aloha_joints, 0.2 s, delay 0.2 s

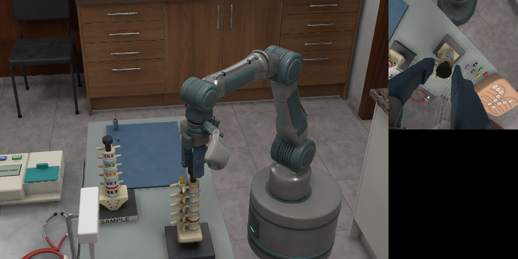R joints -40 14 75 0 91 14, 429 328 1142, 1 0 -100, -43 90 0, 41. Torso joints 34. Base. Camera 614 1538 2044, -12 -84 -53, -99 14 0
[-0.692, 0.247, 1.301, -0.008, 1.581, 0.250, 0.45, 0.034, 0.000, 0.000, 0.000]

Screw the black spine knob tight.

[-0.686, 0.210, 1.349, -0.008, 1.572, -0.609, 0.45, 0.034, 0.000, 0.000, 0.000]
